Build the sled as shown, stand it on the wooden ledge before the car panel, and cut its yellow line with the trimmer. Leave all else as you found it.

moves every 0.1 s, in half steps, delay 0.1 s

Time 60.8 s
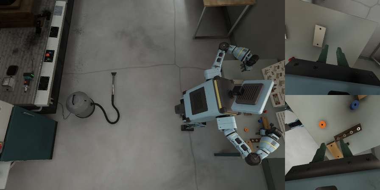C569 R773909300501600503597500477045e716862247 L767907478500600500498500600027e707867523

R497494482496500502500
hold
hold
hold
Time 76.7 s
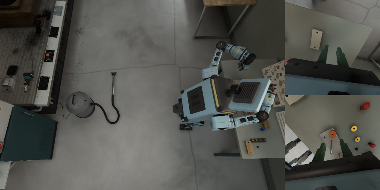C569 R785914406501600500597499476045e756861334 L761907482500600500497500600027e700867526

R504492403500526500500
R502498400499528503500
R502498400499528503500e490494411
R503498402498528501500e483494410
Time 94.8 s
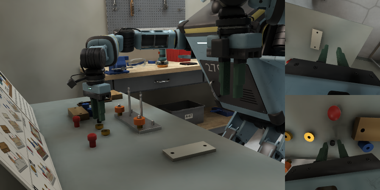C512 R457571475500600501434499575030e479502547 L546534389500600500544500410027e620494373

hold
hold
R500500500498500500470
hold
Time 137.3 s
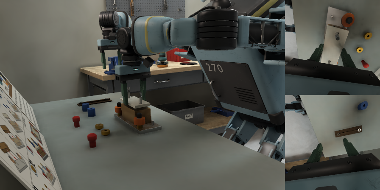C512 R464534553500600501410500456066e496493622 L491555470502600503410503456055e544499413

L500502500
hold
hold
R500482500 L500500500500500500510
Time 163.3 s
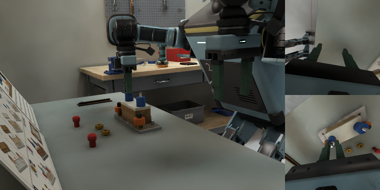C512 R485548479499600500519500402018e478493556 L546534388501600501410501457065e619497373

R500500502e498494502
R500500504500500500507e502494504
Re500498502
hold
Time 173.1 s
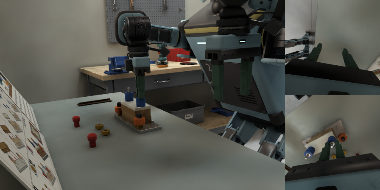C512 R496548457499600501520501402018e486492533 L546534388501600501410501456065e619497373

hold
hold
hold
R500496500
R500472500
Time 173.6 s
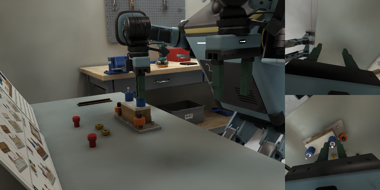C512 R496548458499600501520501402025e485492534 L546534388501600501410501456065e619497373

R494450500498498500500
R468466499498492500500e502480502
R438498498500486498517
R418520495500484498500
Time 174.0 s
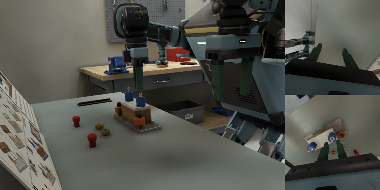C512 R493541458499600500522500402025e486488535 L546534388501600501410501456065e619497373

R414532495500482500500
R414536495500480500500
R416538495500480500500
R428548496500484500500e507528480
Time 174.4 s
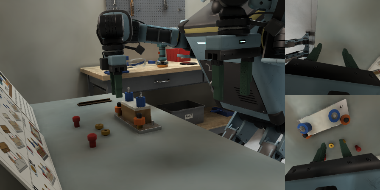C512 R474547457500600500535500406042e485494533 L546534388501600501410501456065e619497373

R442558496500486502500e509528484
R462564499e504532488
R480560497
R492542500
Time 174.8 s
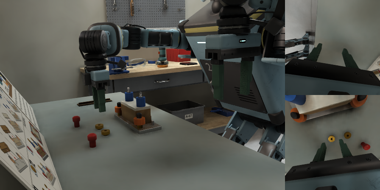C512 R461559457500600501545501410042e487501529 L546534388500600501410501456065e619497373

hold
hold
hold
R500506500500486500500
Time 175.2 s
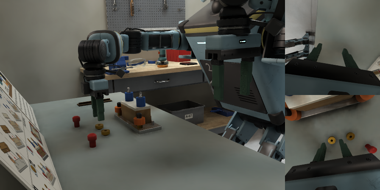C512 R460564457500600501544501410042e487504529 L546534388501600501410501456065e619497373

R500512502500474500500
R498516502498470498500
R498516502498472500500
R498522502500482500500
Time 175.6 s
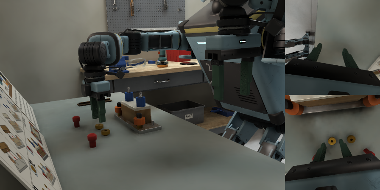C512 R460566457500600500558500419042e487505529 L546534388501600501410501456065e619497373

R500528502500490500500
R500524500
R500516500
hold
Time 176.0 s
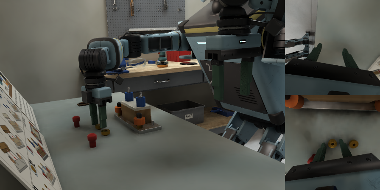C512 R460571457500600500566500425042e486508529 L546534388501600501410501456065e619497373

R500502500
R500500500500500500460
R500500500500500500460
R500500500500500500465
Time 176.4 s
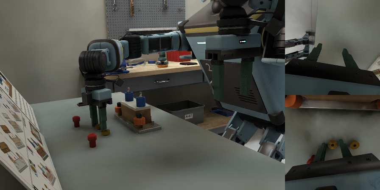C512 R460572457500600500566500424035e487509529 L546534388501600501410501456065e619497373

hold
R500496500
R500476500
R500450500
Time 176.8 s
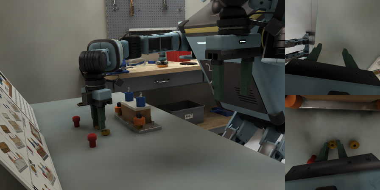C512 R460572457500600500566500425026e487509529 L546534388501600501410501456065e619497373

R500422500e500450502
R502400500
R508394506
R519402519
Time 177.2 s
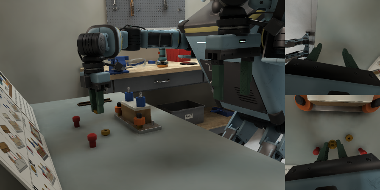C512 R460556457500600500566500424026e486499530 L546534388501600501410501456065e619497373

R539418537
R558440554500498500500e478460569 Le500498500
R570466564e477468579
R576486569
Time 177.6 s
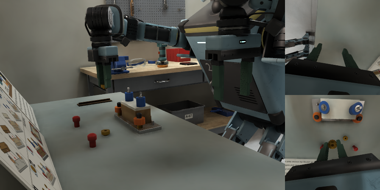C512 R468538464499600500566500425026e483490540 L546534388501600501410501456065e619497373

R572504564
R560518554
R535516531
R512506510
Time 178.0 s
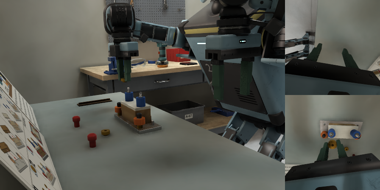C512 R484538478499600499566500425026e479488555 L546534388501600501410501456065e619497373

hold
R500502500
R500504500
R500512500
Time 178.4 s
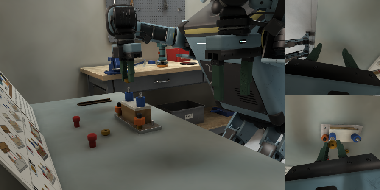C512 R485538479500600500566500425026e479489556 L546534388501600501410501456065e619497373

R500518500502500500500
R500518500
R500512500
R502510500e500498502
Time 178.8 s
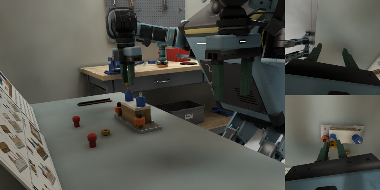C512 R485542479500600501566501425026e479490556 L546534388501600501410501456065e619497373

R500510500
R500512500
R500514500
R500512500
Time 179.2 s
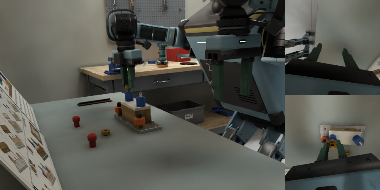C512 R485544479500600501566500425026e479491556 L546534388501600501410501457065e619496373

R500510500
R500506500
hold
hold
R500506500500546500500
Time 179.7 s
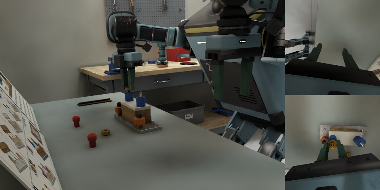C512 R485546479500600501566501425026e479492556 L546534388501600501410501456065e620496373

R500506498500592500500e502492498
R500506498500608500500
R500506498500608500500
R500506498500610500500e502490500
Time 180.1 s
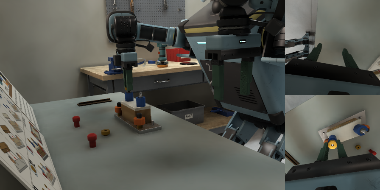C512 R485546480500600500518500402026e479490556 L546534388501600501410501456065e619496373

R500506498500610500500
R500506498500610500500e502490500
R500506498500610500500 Le500510498
R500506498500610500500e504484498
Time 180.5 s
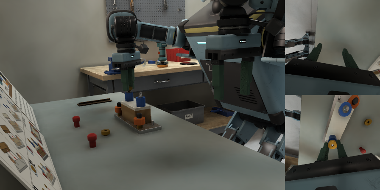C512 R485546479500600500440500420025e479488556 L546534388501600501410501456065e620496373

R500504498502608500500
R500504498502608500500
R500504498500610500500e504486498
R500504498500610500500
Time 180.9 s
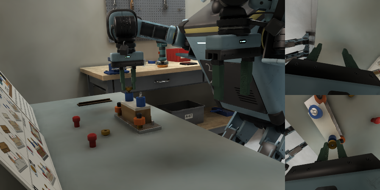C512 R485546479500600501400500490025e480485556 L546534388501600501410501456065e619498373

R500504498500610500500e504486498
R500504498500610500500
R500504500502610500500e506482496
R500504500502610500500
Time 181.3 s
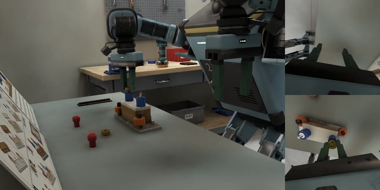C512 R485546480500600500426500567025e481482556 L546534388501600501410501456065e619497373

R500504500502610500500e508478496
R500504498502610500500
R500504498502608500500
R500504498502608500500e510478494
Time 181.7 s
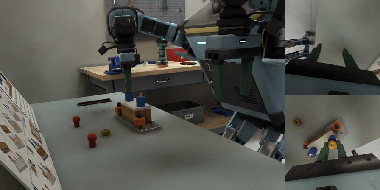C512 R485546480500600500500500600025e482477555 L546534388501600501410501456065e619497373

R500504498502610500500
R502504498502610500500
R502504498502602500512e510480490
R502504498500564500500
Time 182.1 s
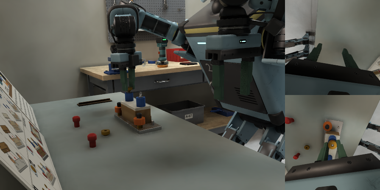C512 R485546480500600500573500568025e484473555 L546534388501600501410501456065e619498373

hold
hold
R498500502500498500500
R498500500500484500500
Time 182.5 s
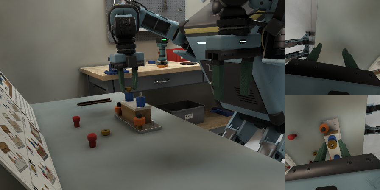C512 R485546479500600500589500545037e485471554 L546534388501600501410501456065e619498373

R500502500500466500500
R500502500500436500500e496508502
R500500500500410500500
R500500500500400500500
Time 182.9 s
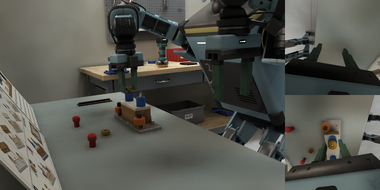C512 R485547480500600500574500568037e485472554 L546534388501600501410501456065e619497373

R500500500500398498500e490524504
R500500500500398498500
R498500500500398500500e494516502
R500500500498398500500
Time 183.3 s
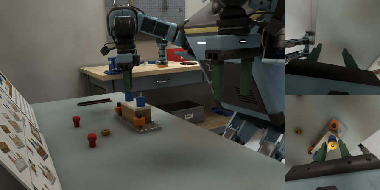C512 R485546479501600501505499600037e482478555 L546534388501600501410501456065e619497373

R500500500498398500500
R500502500500398500500e496512502
R500500500500398500500
R500500498500398500500
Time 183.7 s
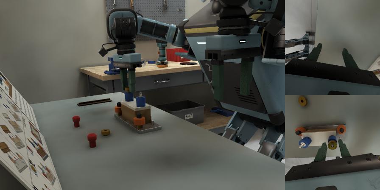C512 R485547480500600500433500575037e481481556 L546534388501600501410501456065e619497373

R500500500500398500500e496514500
R500500500500398500500
R500500500500396500500
R500502500500396500500e498510500
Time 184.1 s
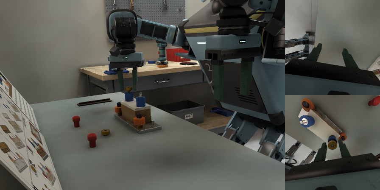C512 R485546479500600500400500506037e480485556 L546534388501600501410501456065e619497373

R500500500498398500500
R500500500500398500500
R500500500500398500500e498510496
R500500500500398498500
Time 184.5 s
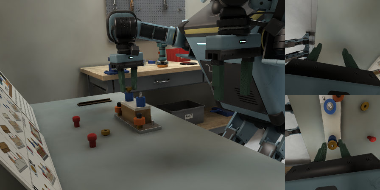C512 R485547479500600500426500433037e479488556 L546534388501600501410501456065e619498373

R500500500500398498500
R500500500498398500500e498508502
R500500500498398500500
R500500500500398500500
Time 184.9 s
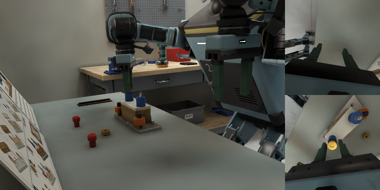C512 R485547479501600500494500400037e479490556 L546534388501600501410501456065e619498373

R500502500500398500500e498512498
R500500500498398500500
R500500500498404500500e498504502
R500502502500440500500
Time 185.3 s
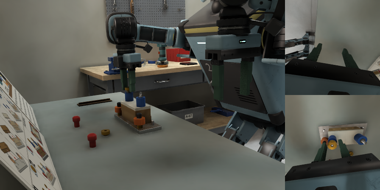C512 R485546479500600500566500425037e478493556 L546534388501600501410501457065e619497373

hold
hold
R500500500500500500463
hold
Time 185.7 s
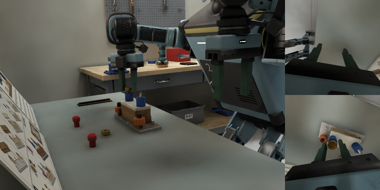C512 R485547479500600500583500445037e478493556 L546534388501600501410501456065e619498373

hold
hold
R500500500500508500500
R500500500500546500500
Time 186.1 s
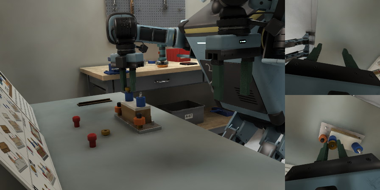C512 R485547479500600500584500445027e478493556 L546534388501600501410501456065e619498373

R500500500500584500500
R500500500500602500500e502490502
R500500498502606500500
R500500498502604500500e502488500
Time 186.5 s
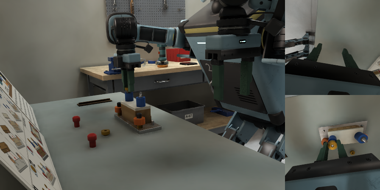C512 R485547479500600500544500410027e478492557 L546534388501600501410501456065e619497373

R500500498500604500500
R500500498502606500500e504484496
R500498498502606500500
R500498498502606502500
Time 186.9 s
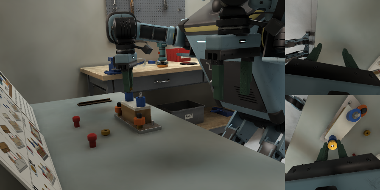C512 R485547480501600500466500406027e479489556 L546534388501600501410501457065e619497373

R500498498502606502500e504484496
R500498498500604500500
R500498498500604500500e504484500
R500498498500606500500
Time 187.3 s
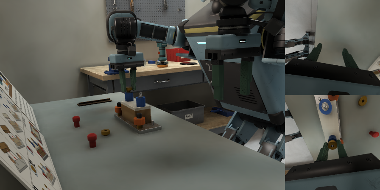C512 R485547480500600500408500460027e480487556 L546534388501600501410501456065e619497373

R500498498500606500500e504484500
R500498498500606500500
R500498498500598500500
R498498498500560500500e504488496
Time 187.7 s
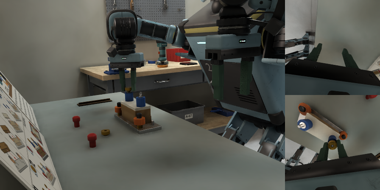C512 R485547480500600500408500539027e480484556 L546534388501600501410501456065e619497373

hold
hold
R498498498500500500500
R500498498500508500500
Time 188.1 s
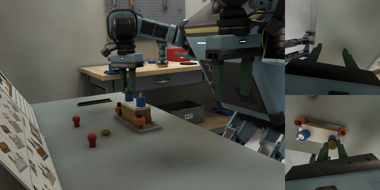C512 R485547480501600500421500562027e481482556 L546534388501600501410501456065e619498373

R500498498500544500500
R500498498500584500500
R500498498502602502500e506482498
R500498498502604500500e508478492
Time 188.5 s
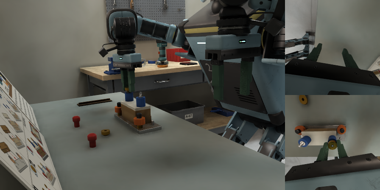C512 R485547480501600500446500584027e481481556 L546534388501600501410501456065e619498373

R500498498502604500500
R500498498502606502500e510474496
R500498498500606502500
R500498498502606500500
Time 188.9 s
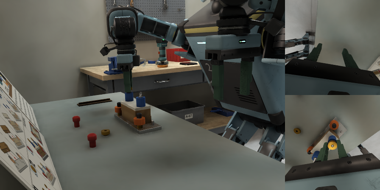C512 R485547480500600500523500597027e483477555 L546534388501600501410501456065e619497373

R500498498502606500500e510478496
R500498498500598500510
R500498498500560500500
R500498500
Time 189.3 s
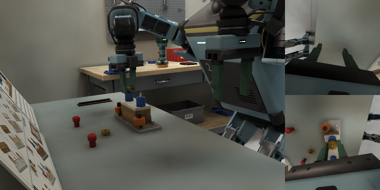C512 R485547479501600500585500553031e485472554 L546534388501600501410501456065e619497373

R500500502502504500500
R500500502500494500500
R500500500500454500500e498504502
R500500500500414500500
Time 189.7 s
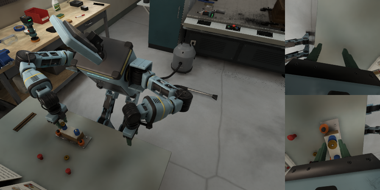C545 R382722407500600501538499592037e333647463 L487709376500600501459501409065e553673412

R500500500500398500500
R497502500500396500500e489518501
R499502499499394499500
R500500500500394500500
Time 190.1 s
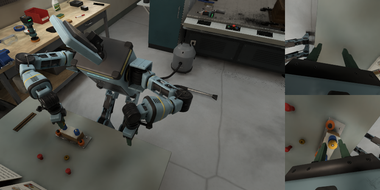C545 R382722407500600501468499595037e331651463 L487709376500600501459501409065e553673412

R500500500500394500500e493516499
R500500500500396500500
R500500500501396499500
R500500500501394499500e493518499
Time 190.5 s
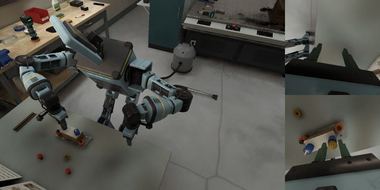C545 R382722407500600500409500542037e330655462 L487709376500600501459501409065e553673412

R501500499499394499500
R500500500500394500500e496514499
R500500500500394500500
R501500499500396500500e497508500
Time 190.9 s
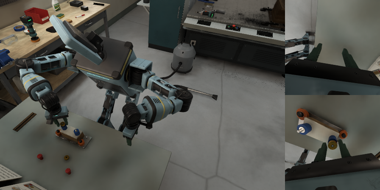C545 R382722407500600501407500464037e329659462 L487709376500600501459501409065e553673412

R500500500500396500500
R500500500500394500500
R500502500500394500500e497510500
R500500500499396499500
